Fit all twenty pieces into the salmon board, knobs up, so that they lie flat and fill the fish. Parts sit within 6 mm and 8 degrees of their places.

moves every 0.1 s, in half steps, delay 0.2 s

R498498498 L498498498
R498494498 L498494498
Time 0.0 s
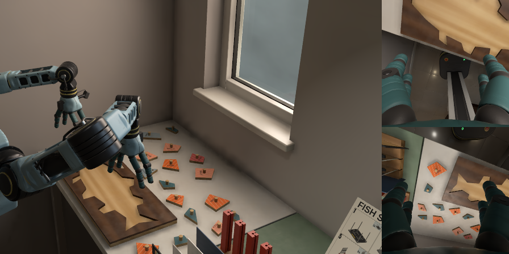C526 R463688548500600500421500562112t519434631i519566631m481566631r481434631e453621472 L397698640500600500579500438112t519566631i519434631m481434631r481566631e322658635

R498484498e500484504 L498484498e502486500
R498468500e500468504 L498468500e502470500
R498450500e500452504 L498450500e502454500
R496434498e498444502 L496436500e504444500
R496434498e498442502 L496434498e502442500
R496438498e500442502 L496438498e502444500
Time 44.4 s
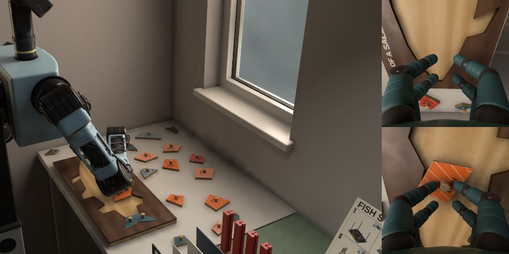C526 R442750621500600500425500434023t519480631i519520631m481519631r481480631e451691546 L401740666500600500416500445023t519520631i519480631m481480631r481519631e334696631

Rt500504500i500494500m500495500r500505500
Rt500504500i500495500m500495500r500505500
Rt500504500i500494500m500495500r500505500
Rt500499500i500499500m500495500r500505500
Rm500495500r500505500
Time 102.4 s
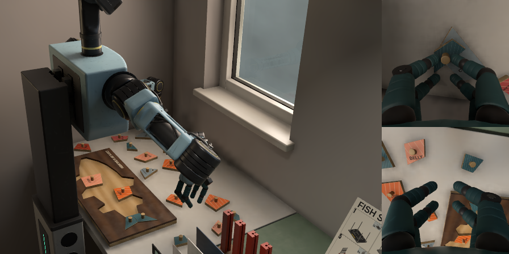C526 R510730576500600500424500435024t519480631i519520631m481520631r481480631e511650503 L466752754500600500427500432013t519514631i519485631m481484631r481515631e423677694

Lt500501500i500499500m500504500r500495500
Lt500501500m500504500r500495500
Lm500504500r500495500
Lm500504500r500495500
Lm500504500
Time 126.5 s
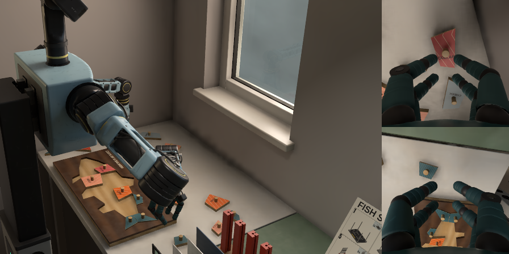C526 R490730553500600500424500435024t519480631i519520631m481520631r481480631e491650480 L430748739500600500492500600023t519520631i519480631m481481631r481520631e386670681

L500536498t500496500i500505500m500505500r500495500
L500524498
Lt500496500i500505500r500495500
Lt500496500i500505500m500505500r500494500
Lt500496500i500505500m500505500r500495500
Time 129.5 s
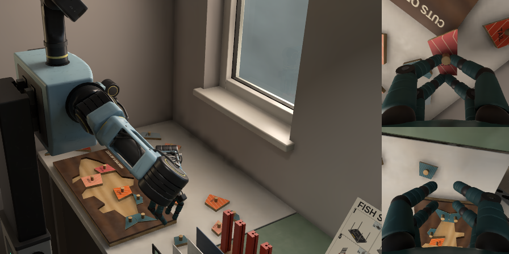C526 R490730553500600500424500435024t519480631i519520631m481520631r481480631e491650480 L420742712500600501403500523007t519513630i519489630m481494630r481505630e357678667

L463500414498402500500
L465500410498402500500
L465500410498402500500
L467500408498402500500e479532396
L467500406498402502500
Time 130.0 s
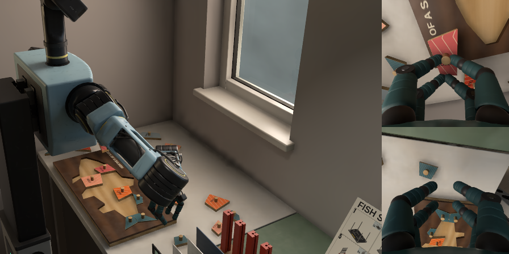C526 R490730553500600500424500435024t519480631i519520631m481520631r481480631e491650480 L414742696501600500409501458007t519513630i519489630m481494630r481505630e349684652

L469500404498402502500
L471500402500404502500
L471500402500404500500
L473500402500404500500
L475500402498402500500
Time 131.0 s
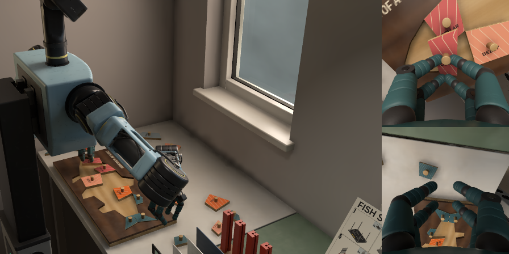C526 R490730552500600500424500435024t519480631i519520631m481520631r481480631e491650480 L404742659501600500516500401007t519513630i519489630m481494630r481505630e348686604

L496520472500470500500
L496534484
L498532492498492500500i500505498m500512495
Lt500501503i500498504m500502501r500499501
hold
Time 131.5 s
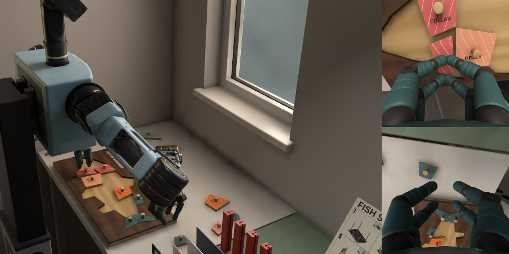C526 R490730552500600500424500435024t519480631i519520631m481520631r481480631e491650480 L403745651500600500542500409000t519508629i519496628m481494630r481505630e351683595

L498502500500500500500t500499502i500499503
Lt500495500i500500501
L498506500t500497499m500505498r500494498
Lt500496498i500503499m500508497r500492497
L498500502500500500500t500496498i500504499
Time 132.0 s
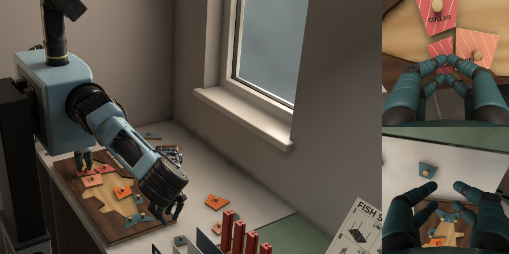C526 R490730552500600501424500435024t519480631i519520631m481520631r481480631e491650480 L403746651500600500543500409000t519508632i519496630m481493632r481507632e351683595

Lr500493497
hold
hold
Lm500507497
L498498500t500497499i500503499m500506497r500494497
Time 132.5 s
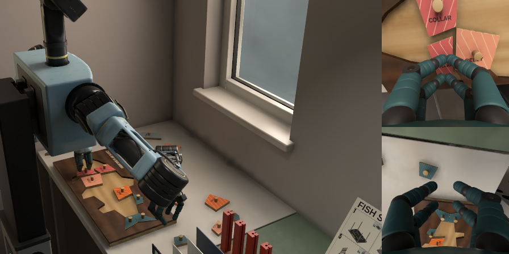C526 R490730552500600501424500435024t519480631i519520631m481520631r481480631e491650480 L403746651500600501543500410000t519508631i519496630m481494632r481506632e351683595

L498486500t500502499i500497500m500500498r500501498
L498474500498500500500t500508500i500489501m500490499r500510499
L500464502t500512500i500485500m500486499r500514499
L500464502m500487500
Li500492500m500492500
L498486500
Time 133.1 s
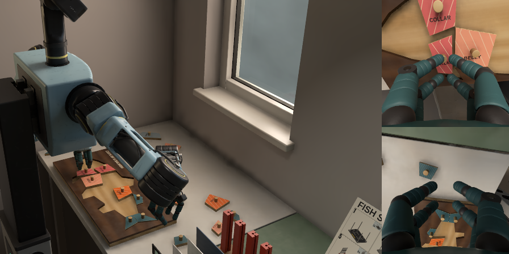C526 R490730552500600500424500435024t519480631i519520631m481520631r481480631e491650480 L403742651500600500543500410015t519517631i519485631m481485631r481515631e351683595

L498496500m500499500r500501500
Lt500499500
Lm500501500
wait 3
L498500502
L498502504
hold
hold
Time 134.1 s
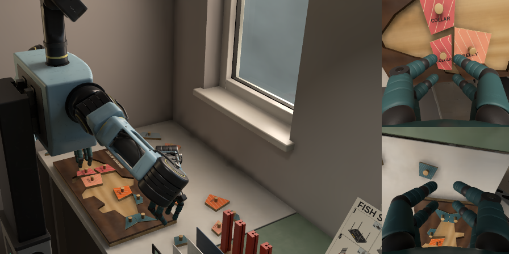C526 R490730552500600501424500435024t519480631i519520631m481520631r481480631e491650480 L403740651500600500543500410023t519519631i519480631m481481631r481520631e351683595

hold
L490510500
L484518498
L478520498
L480512498
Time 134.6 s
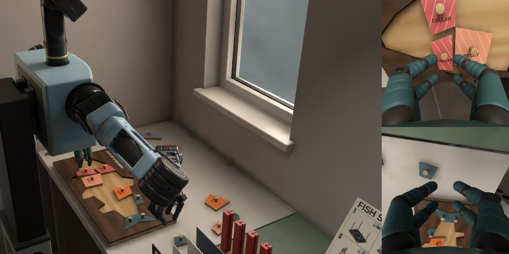C526 R490730552500600500424500435024t519480631i519520631m481520631r481480631e491650480 L402741651500600500543500410023t519519631i519480631m481481631r481520631e351683595

hold
hold
hold
hold
L500516502
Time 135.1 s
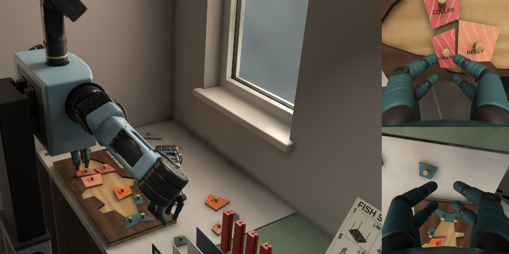C526 R490730552500600501424500435024t519480631i519520631m481520631r481480631e491650480 L400743651500600500543500410023t519519631i519480631m481481631r481520631e349682594

L500530500
L500538500
L500536500
hold
hold
L498504500
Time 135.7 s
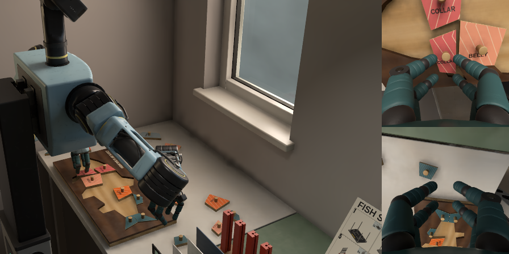C526 R490730552500600501424500435024t519480631i519520631m481520631r481480631e491650480 L400748651500600500543500410023t519519631i519480631m481481631r481520631e350682594

L498502500t500495500i500505500m500505500r500495500
hold
Lt500495500m500505500
Lt500495500i500505500m500505500r500495500
Lt500495500i500505500m500505500r500495500
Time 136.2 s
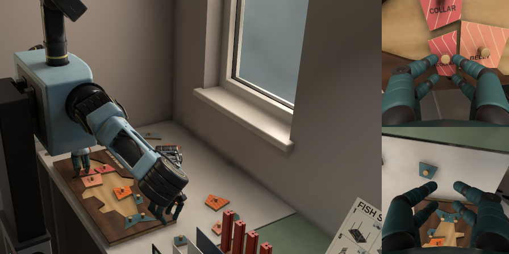C526 R490730552500600501424500435024t519480631i519520631m481520631r481480631e491650480 L400749651500600500543500410015t519515631i519484631m481484631r481517631e350682594

Lt500497500i500505500m500501500r500499500
Lt500497498i500504498m500505498r500496498
Lt500494497i500509496m500510496r500491496
Lt500491496i500513494m500514494r500486494
hold
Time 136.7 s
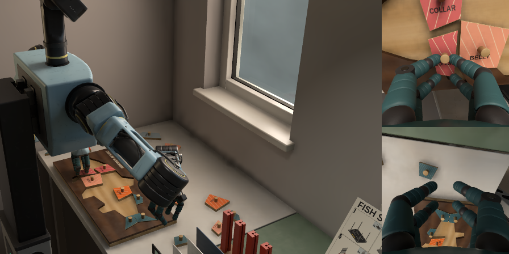C526 R490730552500600501424500435024t519480631i519520631m481520631r481480631e491650480 L400749651500600500543500410010t519512631i519486631m481486632r481516631e350682594

L498496500r500485494
L498474500t500493497i500511495m500515494
L500452502
L500454502
L504470502
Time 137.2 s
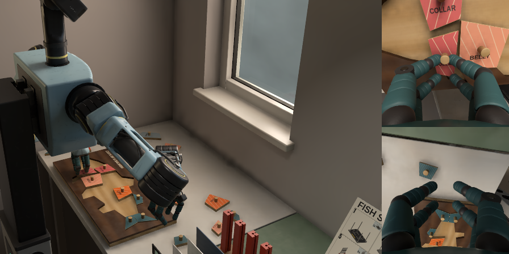C526 R490730552500600500424500435024t519480631i519520631m481520631r481480631e491650480 L400747651500600500543500410008t518511631i519487631m481486632r481515631e350682594

L506488502
L508496502
L508500504
L508500504
L508502504
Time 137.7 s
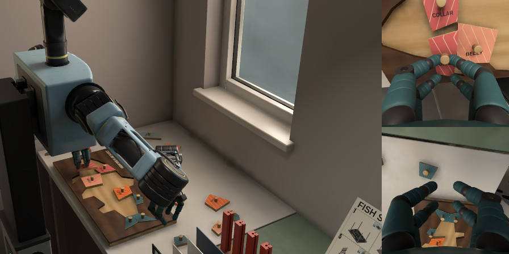C526 R490730552500600501424500435024t519480631i519520631m481520631r481480631e491650480 L401742651500600500543500410008t518511630i519487630m481486632r481515631e351683594

L506506502
L504522502
L500534500
L500532500
hold
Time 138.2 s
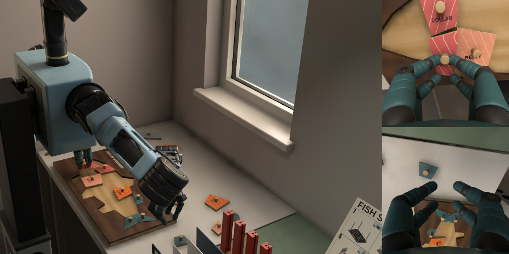C526 R490730552500600501424500435024t519480631i519520631m481520631r481480631e491650480 L403744651500600500543500410008t518511630i519487630m481486632r481515631e352684595

hold
hold
hold
L498496498500490500500e498498498
L500494496500482500500e494498500
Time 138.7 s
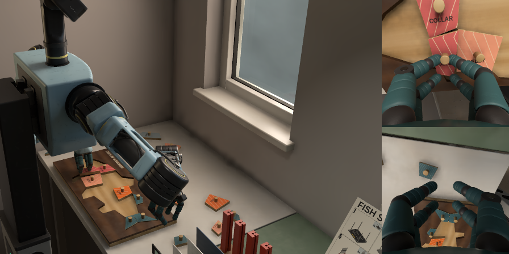C526 R490730552500600500424500435024t519480631i519520631m481520631r481480631e491650480 L403747651500600500543500410008t518511630i519487630m481486632r481515631e352684595

L500496496500482500500e490498506
L498502496e486498512
L498506498e488498512
L498510500
L498514500
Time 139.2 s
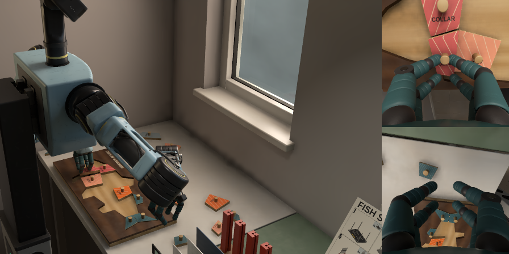C526 R490730552500600501424500435024t519480631i519520631m481520631r481480631e491650480 L403747651500600500550500413008t518511630i519487630m481486632r481515631e350684596

L500520500
L500518500
L498516500
hold
hold
